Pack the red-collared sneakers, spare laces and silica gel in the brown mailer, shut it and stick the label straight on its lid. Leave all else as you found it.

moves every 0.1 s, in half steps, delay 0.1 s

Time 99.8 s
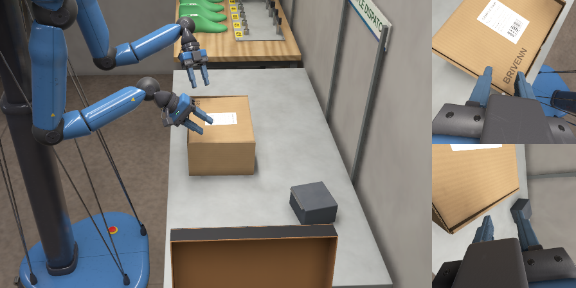C536 R494734595578562502562422501040e377712559 L487735665526577441408500460040e398713679

done
